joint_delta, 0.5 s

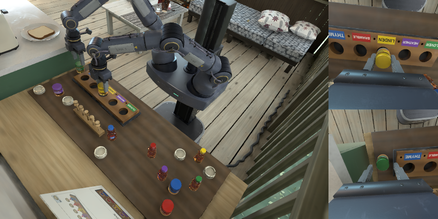R joints 16 28 -14 87 -14 57 -22, 459 -441 871, 0 0 -100, -1 100 0, 62. L joints -41 70 3 51 -18 74 50, 493 -186 870, 0 0 -100, -1 100 0, 43. Torso joints 448. Base. Camera 888 457 1577, -55 -35 -75, -66 74 13

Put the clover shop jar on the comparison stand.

R504510500500501489499500 L501501500499500500499491 B500500500
